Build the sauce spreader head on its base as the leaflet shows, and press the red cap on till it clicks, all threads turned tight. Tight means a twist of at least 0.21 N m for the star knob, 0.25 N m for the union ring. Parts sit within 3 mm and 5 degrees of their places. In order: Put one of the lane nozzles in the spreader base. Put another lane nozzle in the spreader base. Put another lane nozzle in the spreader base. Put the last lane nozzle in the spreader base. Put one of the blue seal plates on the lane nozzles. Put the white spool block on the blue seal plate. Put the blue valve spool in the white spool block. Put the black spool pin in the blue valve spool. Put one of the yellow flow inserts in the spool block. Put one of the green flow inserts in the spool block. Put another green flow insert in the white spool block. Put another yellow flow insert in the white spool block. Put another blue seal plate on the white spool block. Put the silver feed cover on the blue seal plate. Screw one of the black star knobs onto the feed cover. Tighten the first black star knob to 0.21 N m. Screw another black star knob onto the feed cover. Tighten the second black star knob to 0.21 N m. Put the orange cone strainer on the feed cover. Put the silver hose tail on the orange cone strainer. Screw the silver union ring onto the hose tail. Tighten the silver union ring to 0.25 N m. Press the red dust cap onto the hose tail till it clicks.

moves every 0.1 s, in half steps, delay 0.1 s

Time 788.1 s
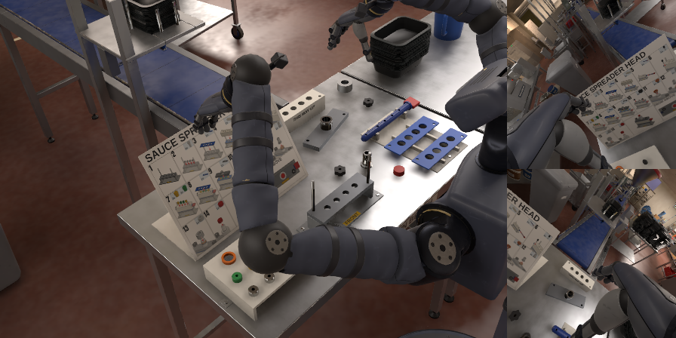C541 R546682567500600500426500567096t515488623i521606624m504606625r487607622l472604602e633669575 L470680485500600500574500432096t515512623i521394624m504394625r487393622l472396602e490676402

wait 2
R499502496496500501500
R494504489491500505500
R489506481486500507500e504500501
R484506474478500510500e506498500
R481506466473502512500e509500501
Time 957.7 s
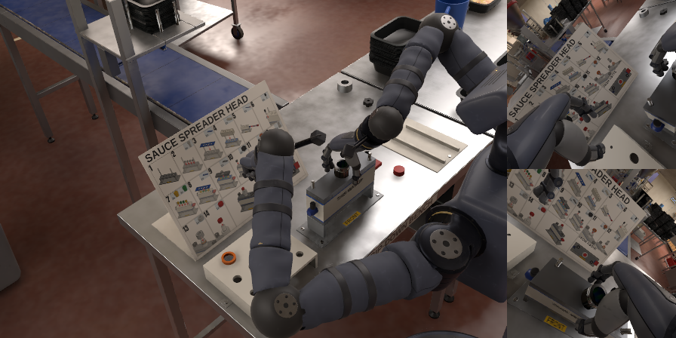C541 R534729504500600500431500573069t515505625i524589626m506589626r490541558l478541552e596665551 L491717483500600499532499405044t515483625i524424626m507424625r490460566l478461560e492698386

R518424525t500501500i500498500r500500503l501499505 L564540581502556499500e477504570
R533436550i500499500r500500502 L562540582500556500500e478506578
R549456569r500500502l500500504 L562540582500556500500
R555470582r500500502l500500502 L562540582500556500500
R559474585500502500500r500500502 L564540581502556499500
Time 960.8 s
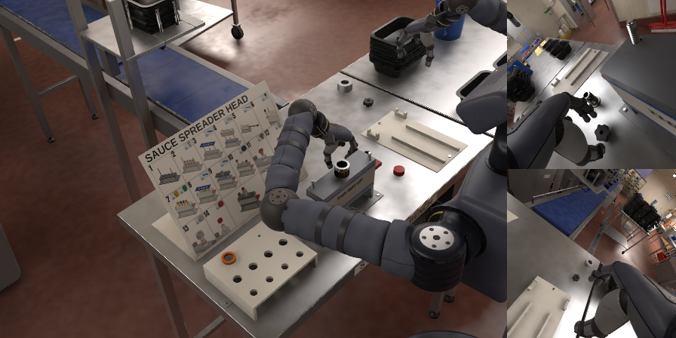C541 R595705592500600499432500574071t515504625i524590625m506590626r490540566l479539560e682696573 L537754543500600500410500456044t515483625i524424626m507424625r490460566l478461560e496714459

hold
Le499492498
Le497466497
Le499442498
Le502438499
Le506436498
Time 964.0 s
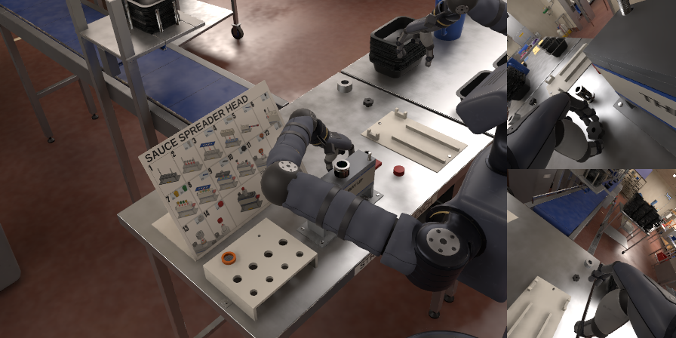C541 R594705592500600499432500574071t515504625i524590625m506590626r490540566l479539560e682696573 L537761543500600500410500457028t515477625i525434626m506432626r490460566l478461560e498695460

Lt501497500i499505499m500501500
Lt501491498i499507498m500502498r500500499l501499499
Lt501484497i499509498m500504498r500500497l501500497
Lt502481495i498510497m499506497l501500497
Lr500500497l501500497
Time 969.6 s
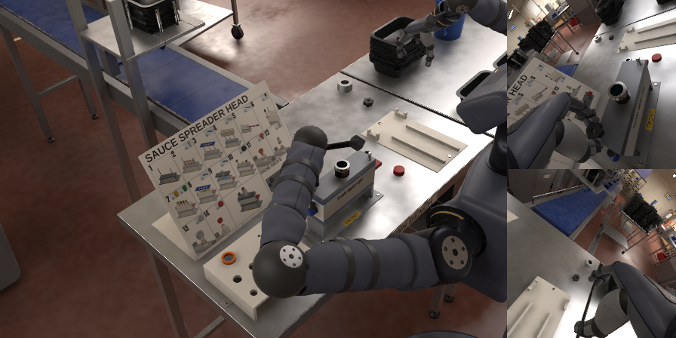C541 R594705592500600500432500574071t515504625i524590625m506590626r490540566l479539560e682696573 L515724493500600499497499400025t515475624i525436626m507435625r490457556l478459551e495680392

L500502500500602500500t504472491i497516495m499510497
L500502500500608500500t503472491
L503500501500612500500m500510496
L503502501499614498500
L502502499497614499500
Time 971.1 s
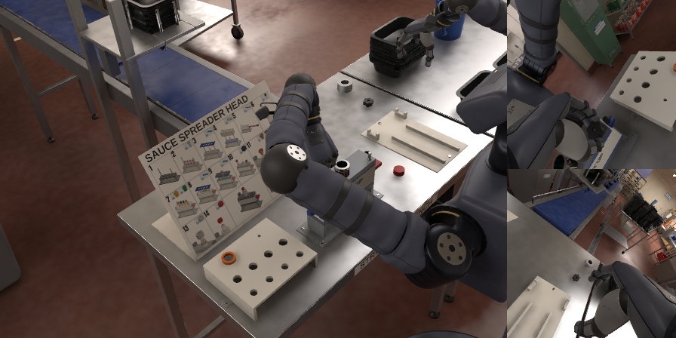C541 R595705592500600499432500574071t515504625i524590625m506590626r490540566l479539560e682696573 L516725493501600500477500597025t516475624i526436626m506435625r490457556l478459551e500669442

L499500498499528503500
hold
Lt501473491i496517494
hold
Lt500484496i498509497m500505498
Lt501498500i500501500m500501500
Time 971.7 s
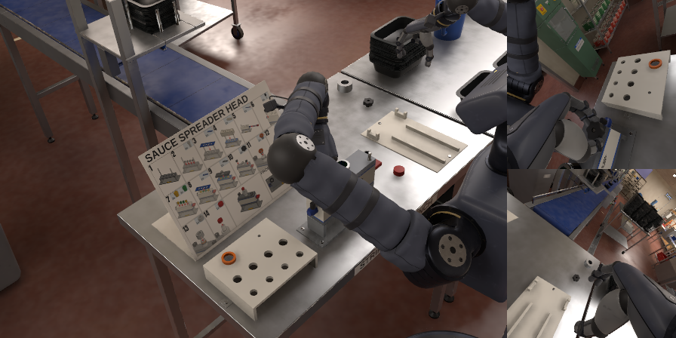C541 R594705592500600499432500574071t515504625i524590625m506590626r490540566l479539560e682696573 L515725493500600500496500600025t515475624i525435626m506434625r490457556l478459551e503665444

Lt501501500i501499500m500499500
Lt501502500i500497500m500498500
L500500500500488500500t500503500i500496500m500496500
L500500500500464500500t500506500i500490500m500493500r500501502l500501501
L498500501500434500500i499492499r500501504l500501503e495500487
L498500501500408500500t500502499i499496499m500496500
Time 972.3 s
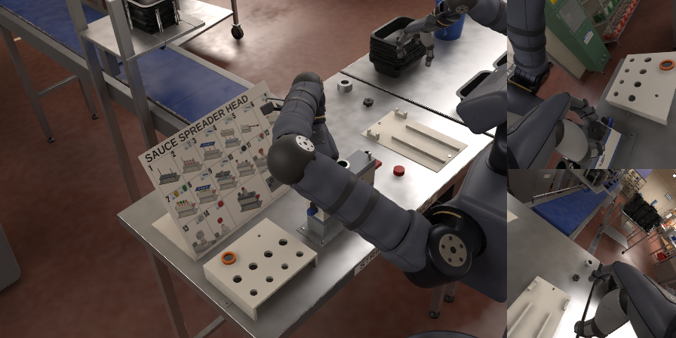C541 R594705592500600499432500574071t515504625i524590625m506590626r490540566l479539560e682696573 L516725493500600499478501597038t516481625i526427626m506428625r490458557l478459552e503665444

L500500500501392502500t500499499r500501506l501501505
L500500500502386499500t499498500i499500500r500500504e463530435
L500498500502384499500i499500500r500499503l500500503e453550417
L497500499502384499500r500500502l500500502e450566405
L497500499500384500500e461566399
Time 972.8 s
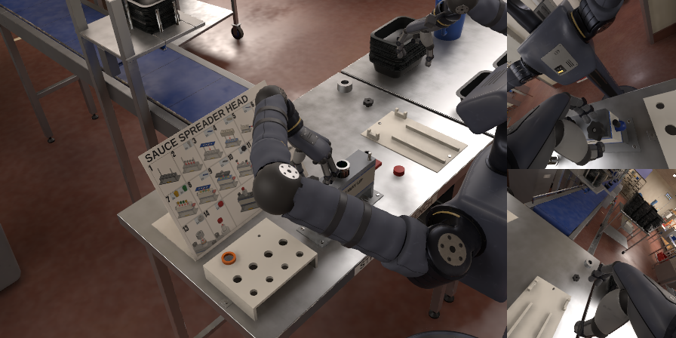C541 R594705592500600499432500574071t515504625i524590625m506590626r490540566l479539560e682696573 L516725493500600500409500542041t515481624i524425625m506426625r490458563l478460557e496671430

L499500498502382499500
L500498500502384499500r500501501l501500501
L502498499503384501500e518492398
L502498499503388501500r500501501
L500498500503396501500r500500501e532474424
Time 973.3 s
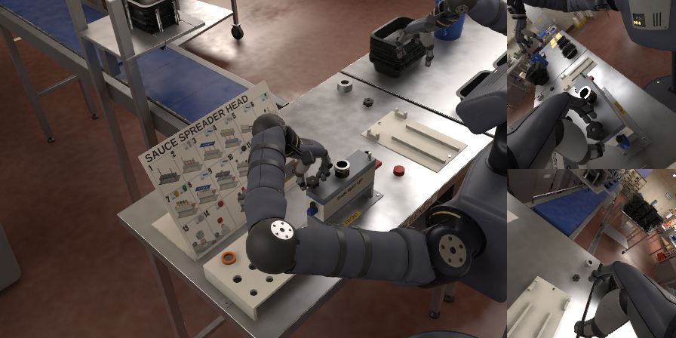C541 R594705592500600499432500574071t515504625i524590625m506590626r490540566l479539560e682696573 L515725493500600499427499432040t515481624i524425625m506426625r490460565l479460559e493679404

L499500498503402501500
L500498500503408501500
L502498499500414500500e544438482
L502500499500418500500
L502500499501420502500e528452511
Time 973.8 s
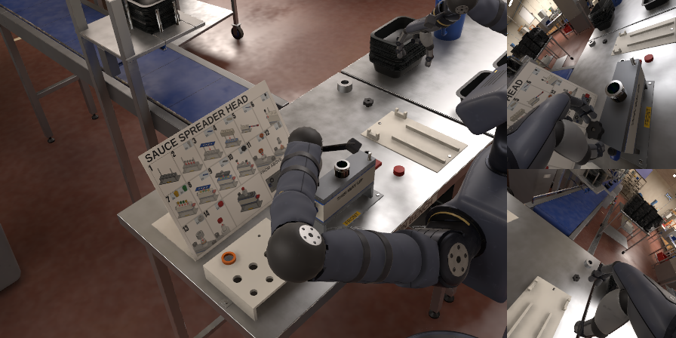C541 R594705592500600499432500574071t515504625i524590625m506590626r490540566l479539560e682696573 L515725493501600499505499400040t515481625i524425625m506426625r490460566l479460559e502668391

L502500499501422502500e503480526
L498500501500420500500e490490544
L498500501500408500500e491484567
L501500502500398500500e499470592
L503500503500390500500
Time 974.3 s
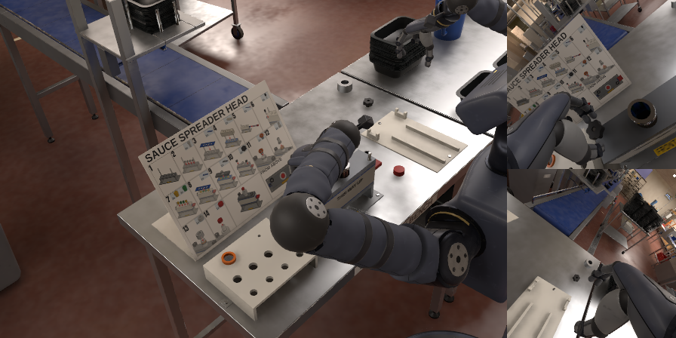C541 R594705592500600500432500574071t515504625i524590625m506590626r490540566l479539560e682696573 L515725493500600500574500433040t515481625i524425625m506426625r490460566l479460559e504660400

L503500503498386501500
L503500501498384501500e554446614
L500500500498386501500
L499500498500404500500
L502500499499428498500
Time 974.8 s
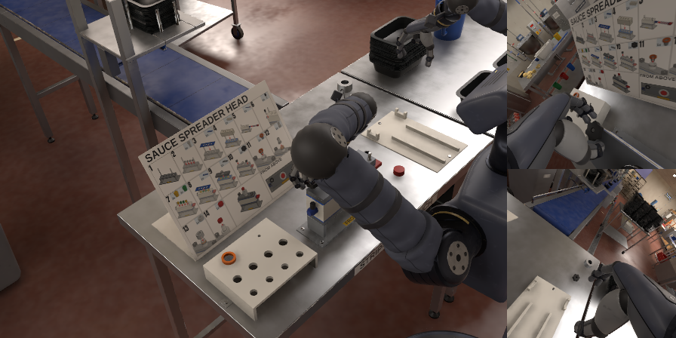C541 R595705592500600499432500574071t515504625i524590625m506590626r490540566l479539560e682696573 L515725493499600500596501529040t515481625i524425625m506426625r490460566l479460559e514648428

L499500498499460498500
Le509494512
hold
L502500499
hold
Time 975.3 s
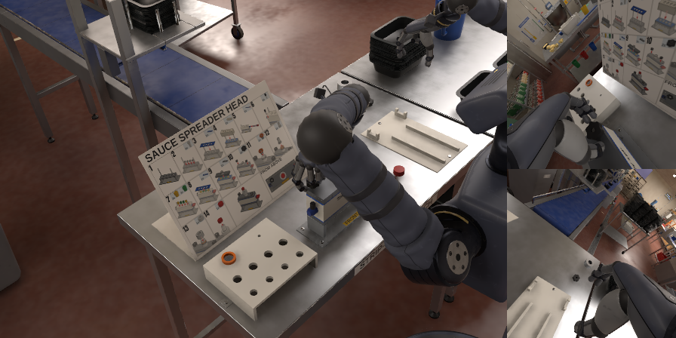C541 R594705592500600500432500574071t515504625i524590625m506590626r490540566l479539560e682695573 L515725493500600500585500552040t515481625i524425625m506426625r490460566l479460559e517646435

hold
L500500500500498500500t500495500i500505500m500505500
hold
Lt500495500i500505500m500505500
Lt500495500i500505500m500505500
Lt500495500i500505500m500505500
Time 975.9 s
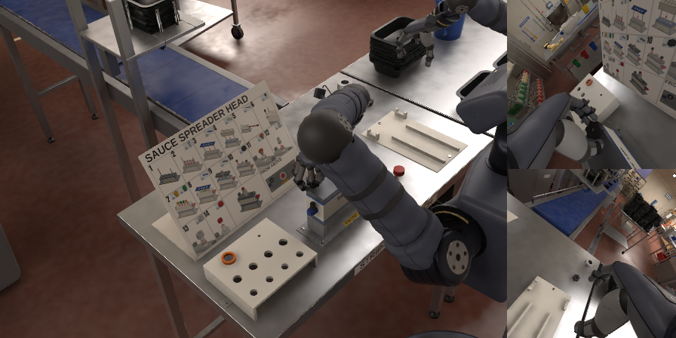C541 R594705592500600499432500574071t515504625i524590625m506590626r490540566l479539560e682695573 L515725493500600500585500553031t515476625i524430625m506431625r490460566l479460559e517647435

L500498500500504500500t500501500i500505500m500499500
L500498500500526500500t501494498i500502499m500503498
L500500500500550500500t501483495i499506498m500508497r500500497l500500498
L499500498500578500500t502475492i498511497m499512496
L499498498500598500500t502474492i498512497m499512496r500500497l501500497e463524416
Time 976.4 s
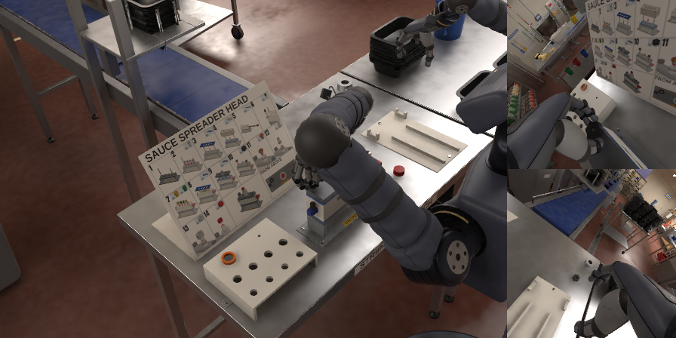C541 R594705592500600499432500574071t515504625i524590625m506590626r490540566l479539560e682695573 L515725493500600500593500536027t515474624i524433625m507432625r490460565l479460559e516647432

L499498498500608500500r500500497
L499500498500610500500t501475492l501499498e450556393
L499500498502610499500r500500497l500500498
L499500498502608499500l500500498e456582397
L499500498500604500500i499512496r500499497l500500498
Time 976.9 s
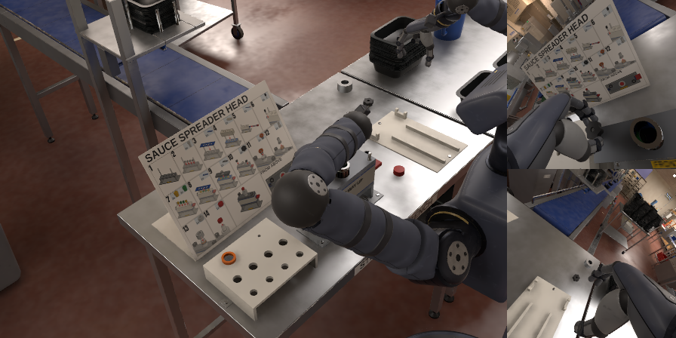C541 R594705592500600499432500574071t515504625i524590625m506590626r490540566l479539560e682696573 L515725493500600499587500452025t516473624i523433625m506433625r490460561l479460555e503660406

L500500500500598500500
L500500500501594497500m500512495r500499498l500499498
L500500500501592497500e473576478
L498500501501594497500e467582502
L498500501500596500500t501475492r500499499l500499499e464582524
